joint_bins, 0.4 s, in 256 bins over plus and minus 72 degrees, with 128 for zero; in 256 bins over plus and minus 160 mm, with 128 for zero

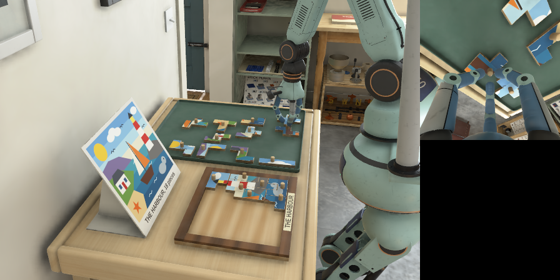R joints 19 16 139 8 18 39, 284 -104 49, 0 0 -100, 42 -91 0, 22, tips 0 -19 146, 16 9 147, -16 10 146. Torso joints 291. Base. Camera 8 1284 729, 33 -81 -48, -93 -38 -1

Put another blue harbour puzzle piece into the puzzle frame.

128 133 128 131 123 125 40 128 128 128 128 128 128 128 128 128 128 128 128 128
